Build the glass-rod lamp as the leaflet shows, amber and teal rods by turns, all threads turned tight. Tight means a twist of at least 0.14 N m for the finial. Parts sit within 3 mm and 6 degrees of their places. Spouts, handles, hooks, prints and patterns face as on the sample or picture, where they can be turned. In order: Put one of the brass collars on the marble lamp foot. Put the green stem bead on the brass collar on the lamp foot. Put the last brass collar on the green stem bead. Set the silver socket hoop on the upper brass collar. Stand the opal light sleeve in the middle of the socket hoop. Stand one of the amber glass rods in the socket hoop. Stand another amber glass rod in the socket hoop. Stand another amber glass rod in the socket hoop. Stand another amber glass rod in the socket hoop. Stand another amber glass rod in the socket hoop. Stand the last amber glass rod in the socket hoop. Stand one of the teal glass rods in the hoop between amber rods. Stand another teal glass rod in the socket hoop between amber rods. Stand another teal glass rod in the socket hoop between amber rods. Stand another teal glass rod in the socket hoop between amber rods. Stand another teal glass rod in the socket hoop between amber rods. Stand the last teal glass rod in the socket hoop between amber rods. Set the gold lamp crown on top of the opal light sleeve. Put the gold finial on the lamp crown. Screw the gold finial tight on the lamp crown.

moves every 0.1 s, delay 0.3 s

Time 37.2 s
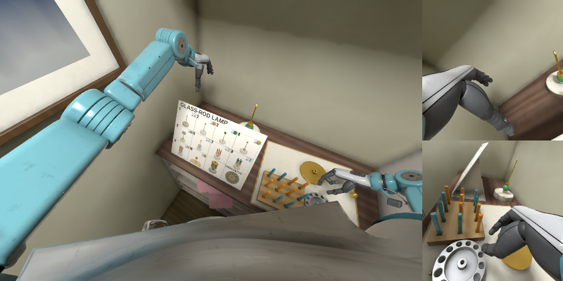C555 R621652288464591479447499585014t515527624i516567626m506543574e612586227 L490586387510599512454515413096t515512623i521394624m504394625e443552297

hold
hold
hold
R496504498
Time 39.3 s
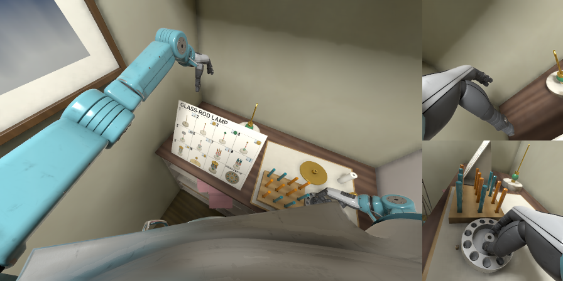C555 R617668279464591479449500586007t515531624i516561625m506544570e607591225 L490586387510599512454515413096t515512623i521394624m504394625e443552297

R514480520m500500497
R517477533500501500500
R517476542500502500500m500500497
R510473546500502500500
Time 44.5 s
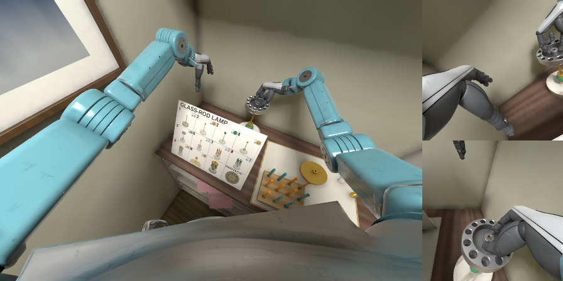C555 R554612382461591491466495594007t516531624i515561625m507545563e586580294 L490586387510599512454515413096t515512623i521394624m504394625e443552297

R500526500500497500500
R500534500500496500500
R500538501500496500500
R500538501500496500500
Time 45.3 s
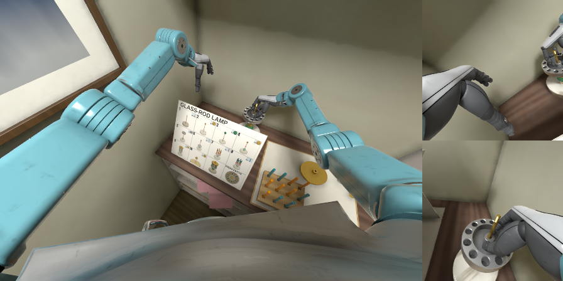C555 R554634382461591487458495591007t516531624i515561625m507545563e578578299 L490586387509599512454515413096t515512623i521394624m504394625e443552297

R499505498500499499500t500499500e491479513
R499501498t500499500i499502500e497492505
Rt501498500i500502500e500499501
Rt500498500
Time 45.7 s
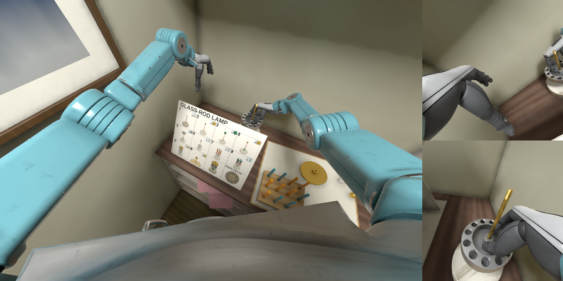C555 R554642382462591487456494590010t515529624i515563626m507545563e572568307 L490586387510599512454515413096t515512623i521394624m504394625e443552297

Ri500502500m500500501
Rt499503500i500496499m500499511
Rt499505500i500494500
hold
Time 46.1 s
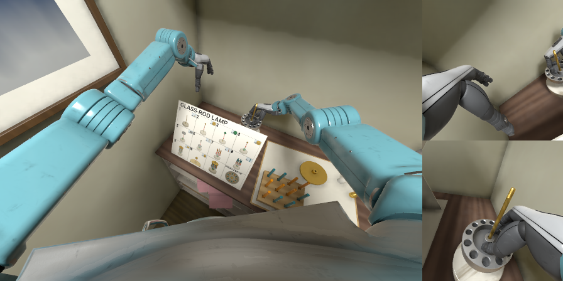C555 R554642382462592487455495589012t516528624i515565626m507545563e572567307 L490586387510599512454515413096t515512623i521394624m504394625e443552297

Rt501500500i500499500
Rt501504499i501495498
Rt501508498i502491497m500500497
R501501500t501510497i502489496
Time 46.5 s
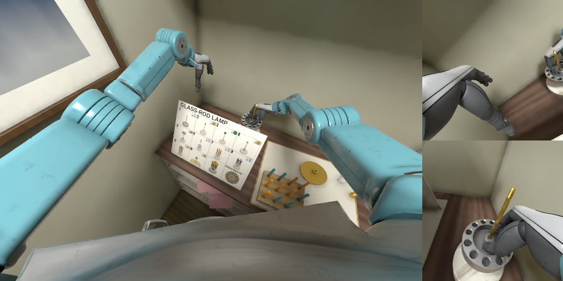C555 R554642382462592486455495589009t515530624i515563626m507544574e572567307 L490586387510599512454515413096t515512623i521394624m504394625e443552297

R503502502500503500500m500500497e506521488
R502501501500505500500t500508498i501492498m500500498e511535478
R500500499500504500500t499503500i500498500m500500501
Rt499500500i500501500
Rt500498500i500501500
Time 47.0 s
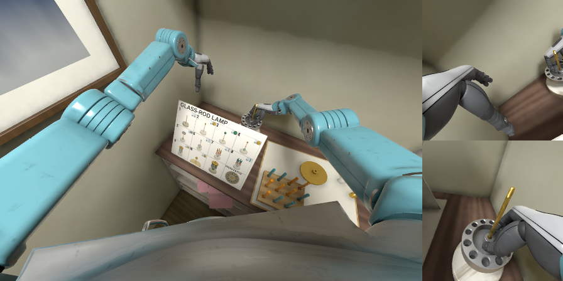C555 R554643382462592487458495591007t516530624i516561625m507544571e575575302 L490586387510599512454515413096t515512623i521394624m504394625e443552297

Rt500498500i500502500
Rt500498500i500502500
Rt500498500i500502500
Rt500499500i500502500m500500501
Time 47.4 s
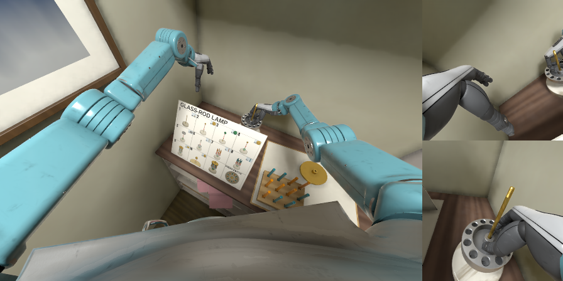C555 R554642382462592488460495592010t515529624i516563626m507544572e576578300 L490586387510599512454515413096t515512623i521394624m504394625e443552297

hold
Ri499501500m500500502
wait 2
R500492501
R501484500
R510482495
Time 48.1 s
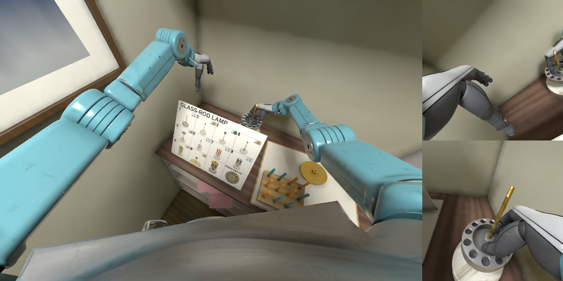C555 R554643382462592488460495592013t515527624i515566626m507544574e575578300 L490586387510599512454515413096t515512623i521394624m504394625e443552297

R521483490500501501500t500498500i500502500
R534483484500502501500t500494500i500506500
R543484478500502500500
R547486475500503499500
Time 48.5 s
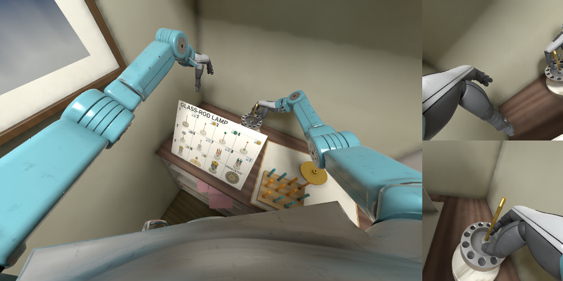C555 R559635380461592489461495592013t515527624i515567626m507544574e582582295 L490586387510599512454515413096t515512623i521394624m504394625e443552297

R547488473500505499500
R546490471500506499500
R545491468499507499500
R543493466499509499500
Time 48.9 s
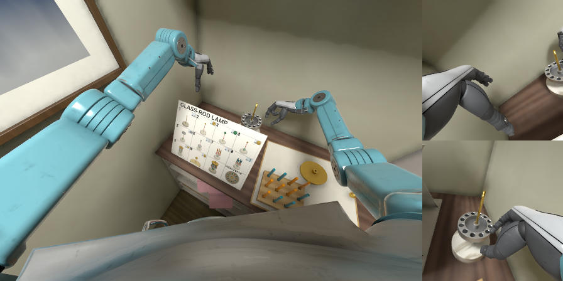C555 R578629370462592491466495594021t515522624i515572626m507544574e596585282 L490586387510599512454515413096t515512623i521394624m504394625e443552297

R542494465500511499500
R542497463500513498500
R541499462499514497500
R540501462499515497500
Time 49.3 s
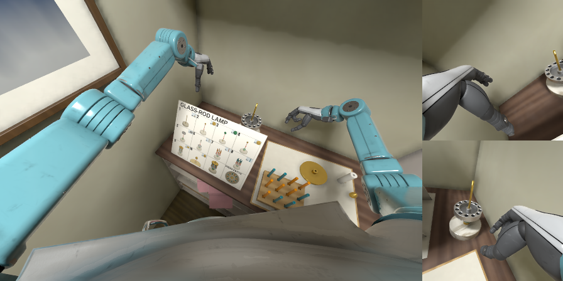C555 R597626356463593496479495598022t515522624i515572626m507544574e608586265 L490586387510599512454515413096t515512623i521394624m504394625e443552297

R540504462499516497500
R541507463499517497500
R541509464498517497500
R541510464498517497500
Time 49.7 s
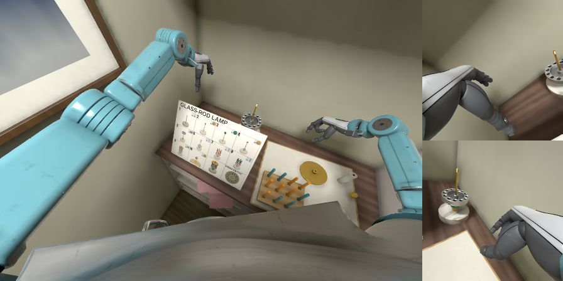C555 R615626340467594504501496600022t515522624i515572626m507544574e614586245 L490586387510599512454515413096t515512623i521394624m504394625e443552297

R541512465498518497500
R542514467498518497500
R542516469498518497500
R542517469497518497500
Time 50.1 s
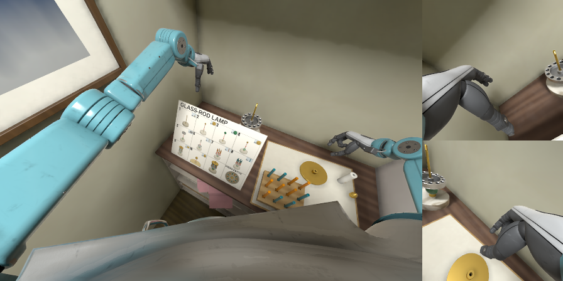C555 R633630324473596510527498596022t515522624i515572626m507544574e613586230 L490586387510599512454515413096t515512623i521394624m504394625e443552297

R542517470497518497500
R540518472497517497500
R535518476498516497500
R524514484498511498500
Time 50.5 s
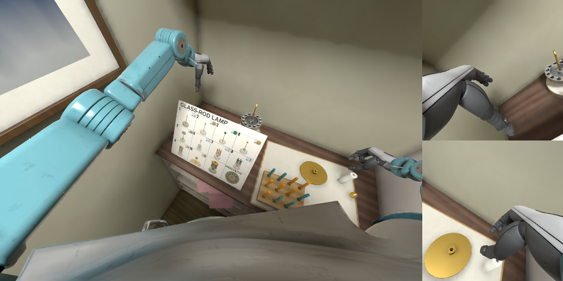C555 R652637311479597513552499585022t515522624i515572626m507544574e611587224 L490586387510599512454515413096t515512623i521394624m504394625e443552297

R513509492499506499500
R505505497
hold
hold
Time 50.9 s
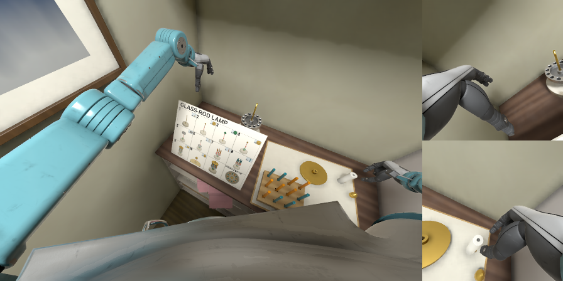C555 R663643304484598514566500575022t515522624i515572626m507544574e610588223 L490586387510599512454515413096t515512623i521394624m504394625e443552297

hold
R497505504
R494510507
R492516508
R491519508
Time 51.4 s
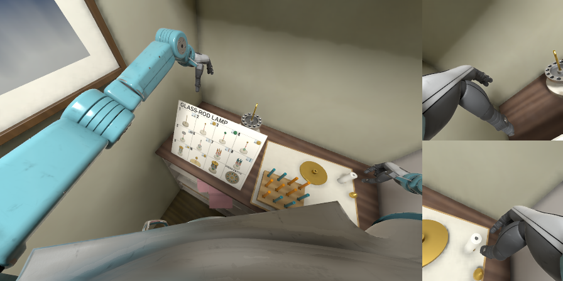C555 R663644303484598514566500575022t515522624i515572626m507544574e610588224 L490586387510599512454515413096t515512623i521394624m504394625e443552297

R493517506
R496513504t500504500i500496500
R499507502500499500500t500506500i500494500
R500502500500497500500i500494500
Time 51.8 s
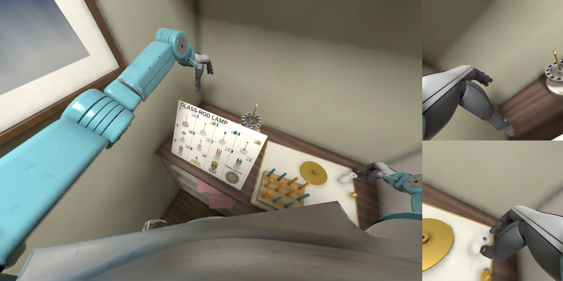C555 R660651307484598514566500575022t515522624i515572626m507544574e607591227 L490586387510599512454515413096t515512623i521394624m504394625e443552297

R500500500500497500500t500505500i500494500
R500500500500497500500t500504500i500494500
Rt500501500i500497500
Rt500505499i501493498m500500499
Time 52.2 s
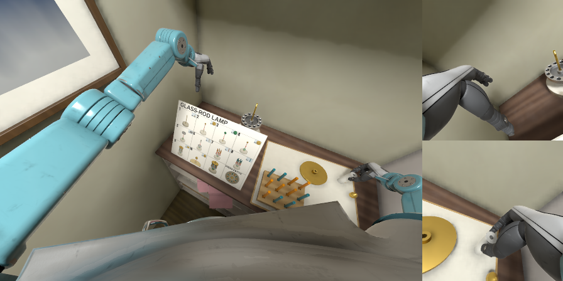C555 R659654307484598513564500577014t515527624i515567626m507544574e608591228 L490586387510599512454515413096t515512623i521394624m504394625e443552297

Rt501511497i502489496m500500497
Rt501514496i502487496
Rm500500497
Rt501514496i502487496m500500497
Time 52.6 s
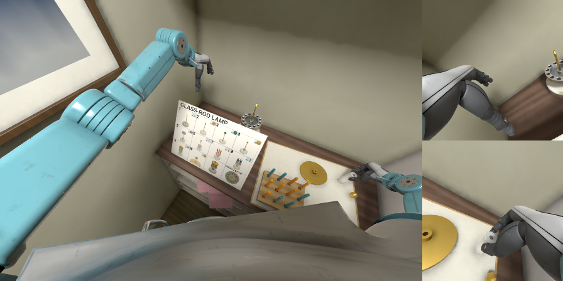C555 R659654307484598513562500578012t515527625i515564626m507544573e608591228 L490586387510599512454515413096t515512623i521394624m504394625e443552297

Rm500500497
R500501500i502486496m500500497
hold
Rm500500497
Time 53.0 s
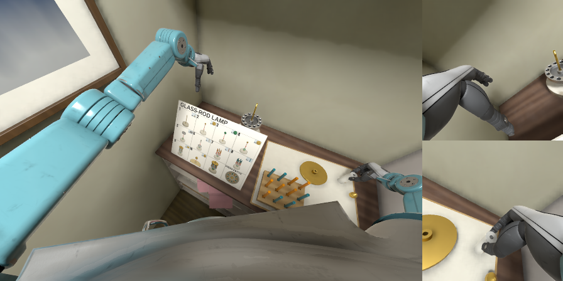C555 R659654307484598513562500578011t515529624i515564625m507544569e608591228 L490586387510599512454515413096t515512623i521394624m504394625e443552297

hold
Rm500500497
R499497499
R499491500m500501498
R495485505
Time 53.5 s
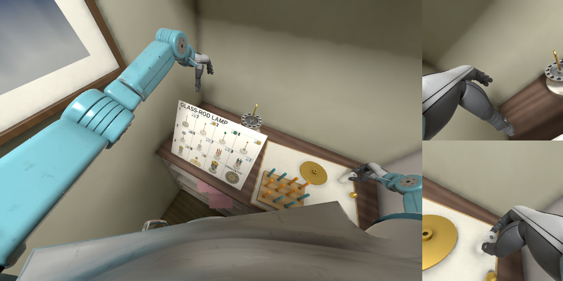C555 R659654308484598513562500578011t515529624i515564625m507544565e608591228 L490586387510599512454515413096t515512623i521394624m504394625e443552297

R487482512
R476482519500499500500
R467483527
R462484532500498500500
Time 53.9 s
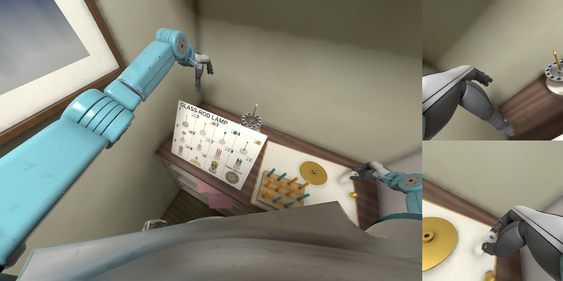C555 R658649309484598513562500578011t515529624i515564626m507545563e608591227 L490586387510599512454515413096t515512623i521394624m504394625e443552297

R460484533
R460484533500497501500
R460484532500496501500
R461484532500496500500
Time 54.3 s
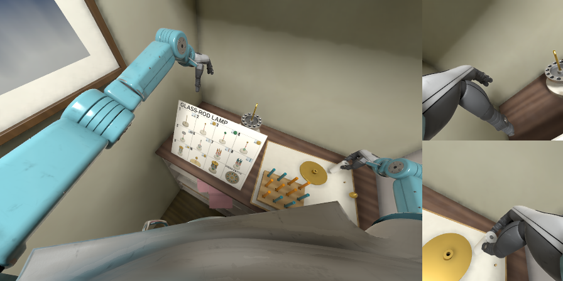C555 R643642321484598513561500579011t515529624i515564626m507545563e605594230 L490586387509599512454515413096t515512623i521394624m504394625e443552297

R461482532500495500500
R462480531500493500500
R463478530500491500500
R463475530500489501500
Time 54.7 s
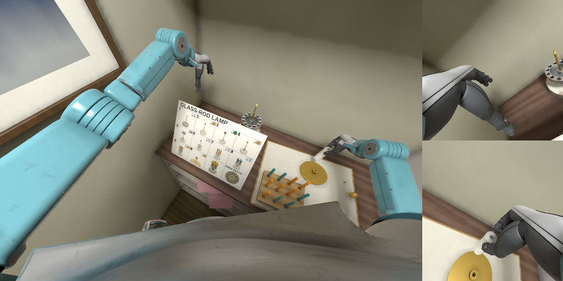C555 R626635334483598512557500582011t515529624i515564626m507545563e603596240 L490586387509599512454515413096t515512623i521394624m504394625e443552297

R464472529500488501500
R464470527500486500500
R464470526501484500500
R464470525501483501500
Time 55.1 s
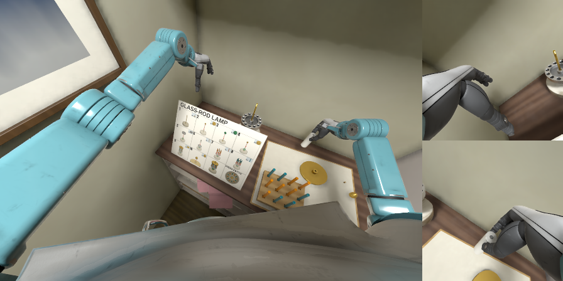C555 R609625347481598509544501590011t515529624i515564626m507545563e604594252 L490586387509599512454515413096t515512623i521394624m504394625e443552297

R464470524500483501500
R463470524500482501500
R462471525500482500500
R460474524500482500500
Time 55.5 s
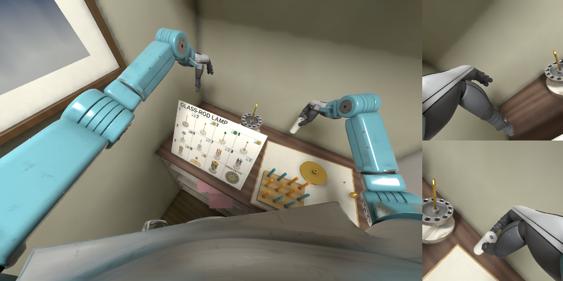C555 R594612359480598505522500598011t515529624i515564626m507545563e604589267 L490586387509599512454515413096t515512623i521394624m504394625e443552297

R459475524500483501500
R458476525501483501500
R458478525501482500500
R460482523500483500500
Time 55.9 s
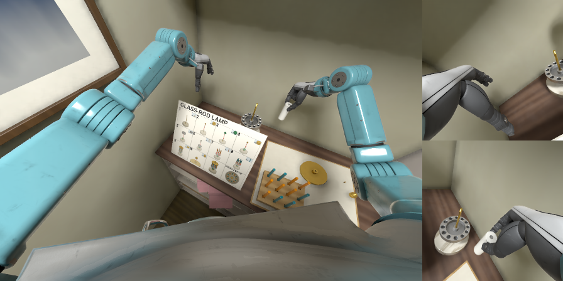C555 R577600369480598498495501600011t515529624i515564626m507545563e598582283 L490586387509599512454515413096t515512623i521394624m504394625e443552297

R465487520500486500500
R474494514501490501500
R486501508501495501500
R495504503500498500500
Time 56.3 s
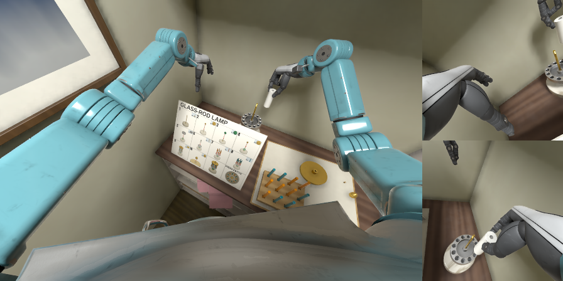C555 R559591379480598493470501595011t515529624i515564626m507545563e588574297 L490586387509599512454515413096t515512623i521394624m504394625e443552297

R499503501
hold
hold
hold
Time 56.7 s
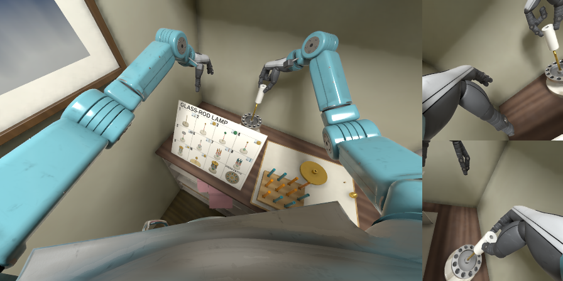C555 R554591382481598492463500593011t515529624i515564626m507545563e585573300 L490586387509599512454515413096t515512623i521394624m504394625e443552297

R500501500
R500503500501500500500
R500505500
R500506500
R500506500
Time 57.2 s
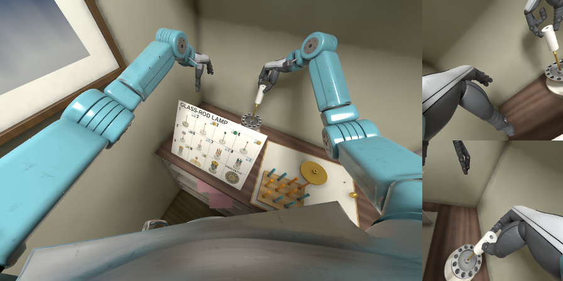C555 R553592382481598493463500593011t515529624i515564626m507545563e585573299 L490586387510599512454515413096t515512623i521394624m504394625e443552297

R500506500
R500506500
R500506500
R500506500
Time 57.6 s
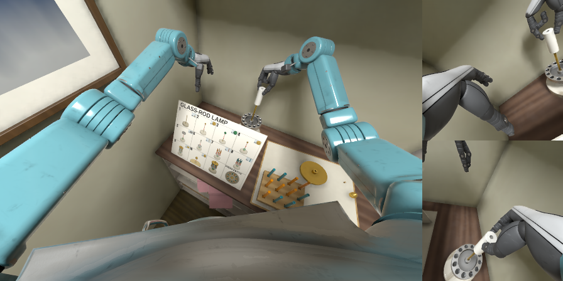C555 R554595382481598493463499593011t515529624i515564626m507545563e585575299 L490586387510599512454515413096t515512623i521394624m504394625e443552297

R500505500
R500505500
R500505500
hold
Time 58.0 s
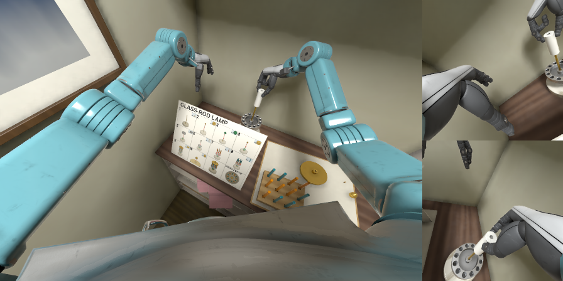C555 R553597382481598493463499593011t515529624i515564626m507545563e585576298 L490586387510599512454515413096t515512623i521394624m504394625e443552297

hold
hold
R500506500
R500514500
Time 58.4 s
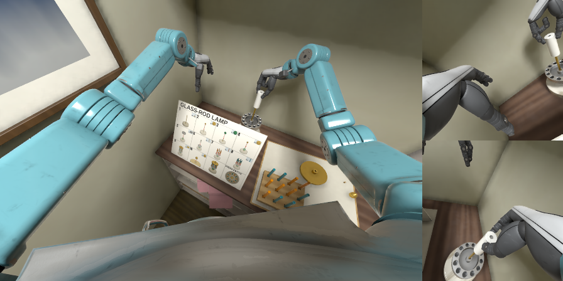C555 R554598382481598493463500593011t515529624i515564626m507545563e585576298 L490586387510599512454515413096t515512623i521394624m504394625e443552297

R500523500
R500528500
R500532500
R500534500
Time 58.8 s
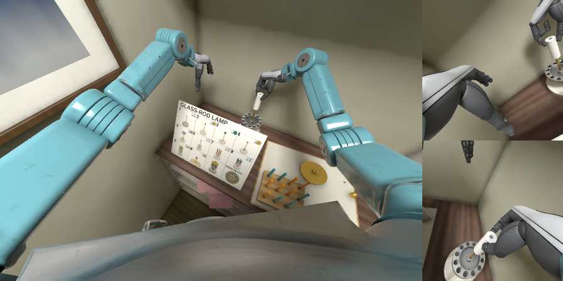C555 R554604382481598493463500593011t515529624i515564626m507545563e585578296 L490586387510599512454515413096t515512623i521394624m504394625e443552297

R500530500
R500523500t501510497i501490497
R500516500t500503499i500496499
R500511500t500499500i500501500
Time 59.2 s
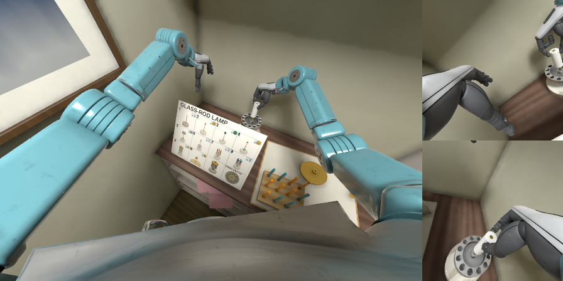C555 R554618382481598493463500593011t515529624i515564626m507545563e583582294 L490586387510599512454515413096t515512623i521394624m504394625e443552297

R500505500t500499500i500501500
Rt500499500i500502500
Rt500498500i500502500
Rt500495500i500506500m500500502
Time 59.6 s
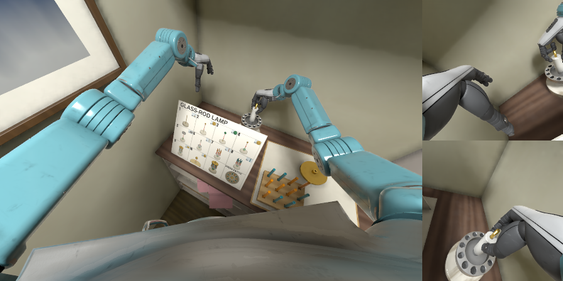C555 R554623382481598493463499593014t515527624i515566626m507545563e582583293 L490586387510599512454515413096t515512623i521394624m504394625e443552297

Rm500499505
Rt500497500m499498507
R500498500i500501500m499499507
R501492501m500500506
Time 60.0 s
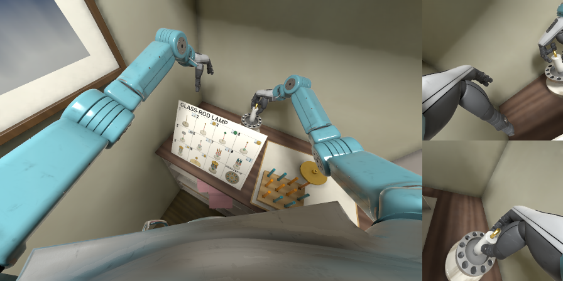C555 R554623382481598493463500593020t515523624i515571626m507545565e582583293 L490586387510599512454515413096t515512623i521394624m504394625e443552297

R505486500m500500502
R513484494m500500502
R522486485500499500500t500502500i500496500
R528492471500498499500t500504500i500494500
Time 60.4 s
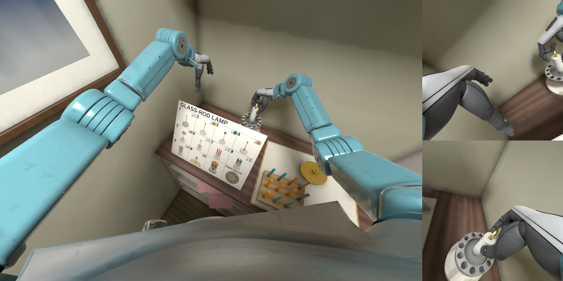C555 R554620382481598493463499593021t515522624i515572626m506544573e583582294 L490586387510599512454515413096t515512623i521394624m504394625e443552297

R528498460501498499500t500504500i500494499m500500501
R523502453501498498500t500504500i500494499
R518505450500497498500t500504500i500496500
R513507449500496497500
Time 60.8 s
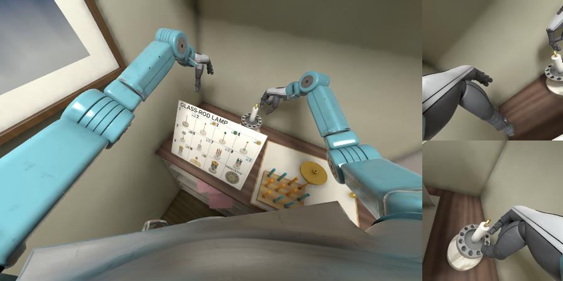C555 R565616371482598494461499592015t515525624i515567626m506543574e594585283 L490586387510599512454515413096t515512623i521394624m504394625e443552297

R510509448501496497500t500501500i500499500e521507452
R507511447501496497500t501505499i501494499m500500499
R504512447501496497500t500499500i500499500m500501500
R500514447501496497500t500504499i500496499m500500499
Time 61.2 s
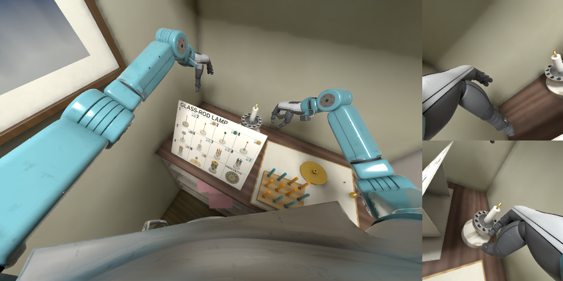C555 R572619349487599495457499590010t515528624i515563625m506543574e606589263 L490586387510599512454515413096t515512623i521394624m504394625e443552297

R498516448501496497500t500500501i500503501m500500501
R495518450501495496500e500501450
R492520451501495496500e495501452
R488523454501495496500e491499454
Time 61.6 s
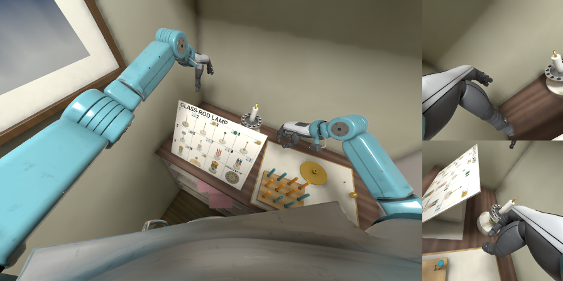C555 R572624326492600497452499588006t515531624i516560625m506543574e611590240 L490586387510599512454515413096t515512623i521394624m504394625e443552297

R486525458502495496500e489498458
R488523470501496497500e489500470
R491519483500497498500
R495511493
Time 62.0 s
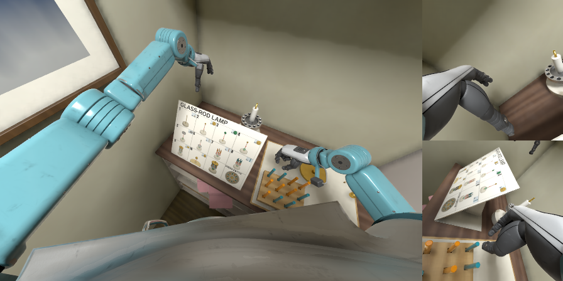C555 R568634306498600500445499584008t515530625i516563626m506543574e607589220 L490586387510599512454515413096t515512623i521394624m504394625e443552297

R499504498500500500500
hold
hold
R498506499
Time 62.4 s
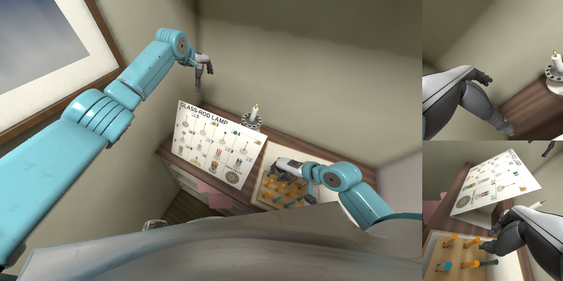C555 R566639302500600500443500582008t515530625i516563626m506543574e605590215 L490586387510599512454515413096t515512623i521394624m504394625e443552297

R496512497
R494518496
R494522496
R496519497
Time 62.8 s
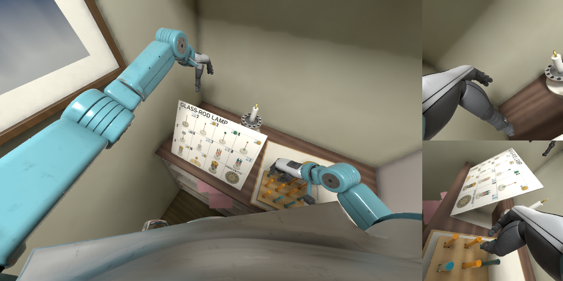C555 R565641301500600500443500582008t515530625i516563626m506543574e604590215 L490586387510599512454515413096t515512623i521394624m504394625e443552297

R498514498t500504500i500495500
R499507499500498500500t500506500i500493500
R500502501500497500500t500506500i501493500
R500500501500497500500t500506500i501492500
